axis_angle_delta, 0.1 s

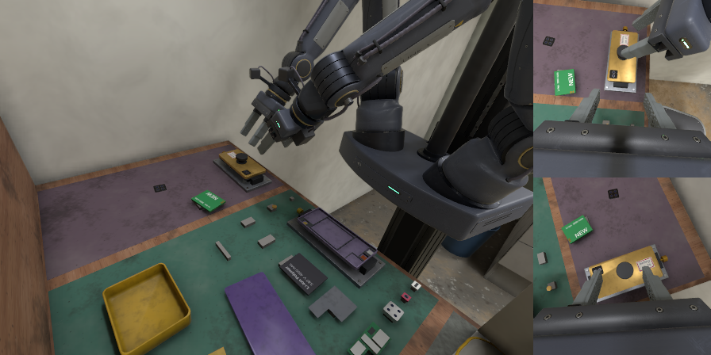R 491 -208 121, 55 0 -83, 0 -100 0, 60. L 474 -81 153, 15 -57 -81, -97 -26 0, 65. Base. Camera 736 410 423, -38 -75 -55, -91 40 9

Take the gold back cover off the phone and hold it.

right position: 1.4 -0.2 -2.6; rotation: 0.27 -0.93 0.23 0.1
left position: 0.0 0.0 0.0; rotation: -0.44 -0.90 -0.02 0.1
